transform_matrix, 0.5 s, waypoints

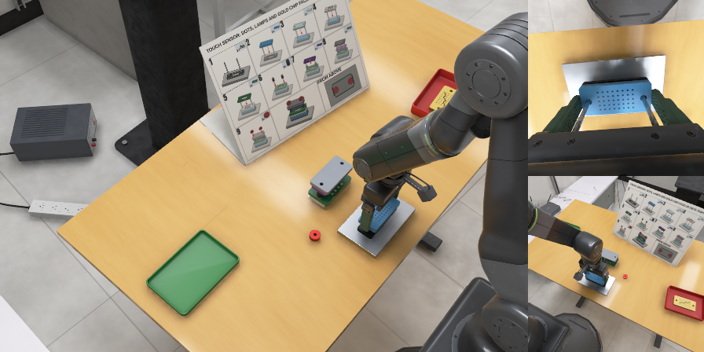R 401 -114 834, 0 0 -100, -1 100 0, 98. Base. Camera 133 565 1863, 40 -45 -80, -75 -66 0
matrix: -1.000 -0.013 -0.002 0.401 -0.013 1.000 -0.003 -0.114 0.002 -0.003 -1.000 0.834; gripper: 0.098
base: 0.000 0.000 0.000

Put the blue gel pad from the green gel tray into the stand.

matrix: -1.000 -0.014 0.000 0.401 -0.014 1.000 -0.003 -0.114 0.000 -0.003 -1.000 0.816; gripper: 0.094
